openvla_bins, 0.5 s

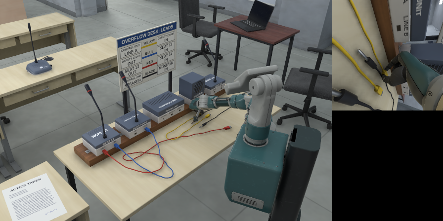R 202 10 2019, 39 39 83, -78 -34 52, 7, tips 15 29 125, 16 58 126, 6 44 74, -9 40 65, -21 39 59. Base. Camera 1128, 0 -84 -55

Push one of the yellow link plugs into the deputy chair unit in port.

127 92 98 129 127 127 0 130 150 119 132 106 118 128 128 126 128 128 126 128 128 126 128 128 128
